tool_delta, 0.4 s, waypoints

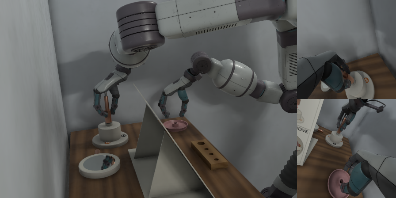R 87 482 1334, -1 100 0, -98 -1 20, 44, tips 21 26 153, 34 90 155, 9 90 154. L -189 419 1224, 0 100 -1, 86 0 52, 15, tips 21 -41 153, 34 -77 154, 8 -75 154. Base. Camera 551, -2 29 96, 100 6 0

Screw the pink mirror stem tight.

R500501500500500500501t500500500i500501500m500500500 L499499502499501592485t502481494i499509497m500508497 B500500500
